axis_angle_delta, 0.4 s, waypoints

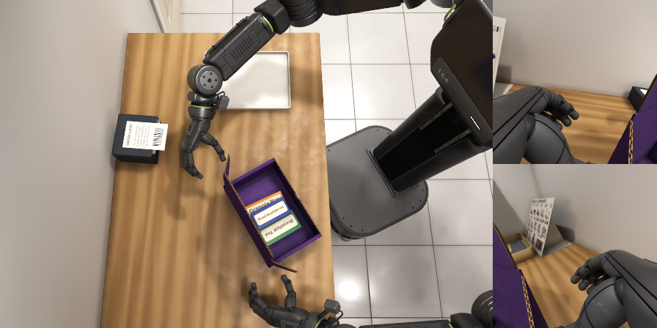R 644 -141 177, -13 77 -62, 98 21 5, 56, tips 13 5 104, 18 73 106, 3 73 105, -10 74 102, -23 76 91. L 637 162 178, -10 -78 -61, -98 17 -5, 56, tips 13 -5 104, 18 -74 105, 3 -73 105, -11 -74 102, -22 -74 92. Base. Camera 666 109 1056, -11 -24 -96, -90 43 0

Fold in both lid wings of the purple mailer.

right position: -1.1 1.4 -0.1; rotation: 0.12 -0.03 0.99 3.4; gripper: 6.1; thumb: 0.0 -0.4 0.0; index: 0.0 0.3 0.0; middle: 0.0 0.3 0.0; ring: 0.0 0.4 0.0; little: 0.0 0.3 -0.1
left position: -2.4 -0.9 -0.1; rotation: -0.05 -0.14 0.99 2.9; gripper: 6.0; thumb: 0.0 0.2 0.0; index: 0.0 -0.2 0.0; middle: 0.0 -0.3 0.0; ring: 0.0 -0.3 0.0; little: -0.1 -0.3 -0.1
base: 0.0 0.0 0.0
